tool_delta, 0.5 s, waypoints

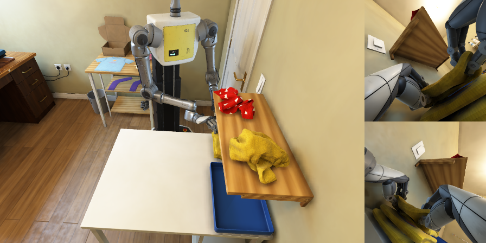R 253 842 888, 60 44 -67, 29 -90 -32, 3, tips 16 38 135, 25 57 136, 6 58 137, -11 57 132. L 369 841 883, 18 40 -90, -8 91 40, 4, tips 16 -38 135, 25 -57 136, 6 -58 137, -12 -58 132. Base. Camera 1697, 2 65 76, 100 -4 0

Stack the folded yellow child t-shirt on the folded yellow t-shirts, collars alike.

R499504499501500499540t497483499i499525500m501523498r500523499 L500496499500500500540t497517500i499477499m500478499r500477499 B500500500
